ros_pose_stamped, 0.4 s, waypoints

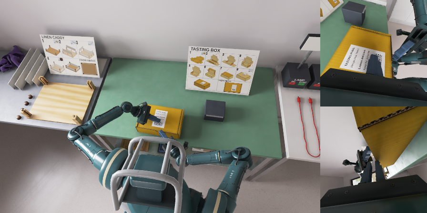R 352 161 90, 51 85 -7, -14 0 -99, 11. L 418 212 94, 19 -81 -56, -98 -22 -1, 0. Base. Camera -33 -131 1220, 42 29 -86, 42 -90 -9
right_pose: {position: {x: 0.3524, y: 0.1606, z: 0.0901}, orientation: {x: -0.691, y: 0.238, z: -0.143, w: 0.667}}
right_gripper: {position: 0.0110}
left_pose: {position: {x: 0.4177, y: 0.2120, z: 0.0935}, orientation: {x: 0.688, y: -0.554, z: 0.369, w: 0.289}}
left_gripper: {position: 0.0000}
base: {forward: 0.0000, left: 0.0000, turn_left: 0.000}

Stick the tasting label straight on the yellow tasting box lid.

right_pose: {position: {x: 0.3567, y: 0.1594, z: 0.0781}, orientation: {x: -0.701, y: 0.249, z: -0.141, w: 0.653}}
right_gripper: {position: 0.0141}
left_pose: {position: {x: 0.4020, y: 0.2093, z: 0.0894}, orientation: {x: 0.690, y: -0.554, z: 0.365, w: 0.290}}
left_gripper: {position: 0.0015}
base: {forward: 0.0000, left: 0.0002, turn_left: 0.000}
